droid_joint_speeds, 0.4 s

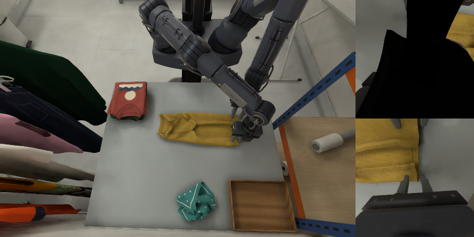R joints -33 92 21 31 -48 76 -125, 560 182 33, 10 -11 -99, 5 99 -11, 31. L joints -13 41 -21 123 -37 -3 31, 443 191 33, 33 -11 -94, -5 -99 10, 31. Torso joints 535. Base. Camera 829 -65 817, -42 -3 -91, -3 100 -2

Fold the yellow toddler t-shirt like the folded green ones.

[0.01, 0.04, -0.01, -0.01, 0.00, -0.03, 0.02, 0.72, 0.02, 0.09, -0.03, 0.00, 0.00, -0.12, -0.02, 0.71, 0.000, 0.000, 0.000, 0.000]
